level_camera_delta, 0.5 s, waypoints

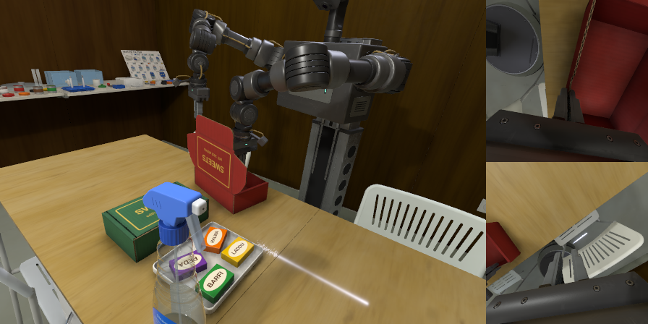R -169 276 1035, 0 100 0, -49 0 87, 18. L 16 403 812, 0 100 0, -76 0 -65, 2. Base. Camera 457, 3 42 91, 100 -7 0

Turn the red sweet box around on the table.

R500500500 L500500500500500500498 B500500486
